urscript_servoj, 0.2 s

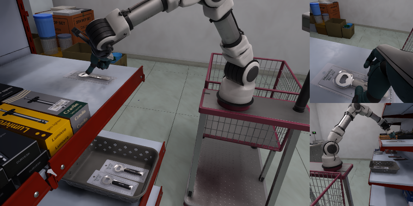R joints 42 33 -9 82 139 -77 -25, 582 -675 433, 1 -49 -87, -100 0 -1, 30, tips 15 16 107, 16 79 108, 6 43 74, -10 40 66. Camera 1274 -229 768, -82 -23 -52, -28 96 2
servoj([0.7264, 0.5815, -0.1554, 1.4273, 2.4187, -1.3358, -0.4298])
rq_move(175)
set_thumb([0.015, 0.016, 0.107])
set_index([0.016, 0.079, 0.108])
set_middle([0.006, 0.043, 0.074])
set_ring([-0.010, 0.040, 0.066])

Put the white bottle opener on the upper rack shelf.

servoj([0.7043, 0.5033, -0.1561, 1.5015, 2.4033, -1.3413, -0.4161])
rq_move(174)
set_thumb([0.015, 0.015, 0.107])
set_index([0.016, 0.079, 0.107])
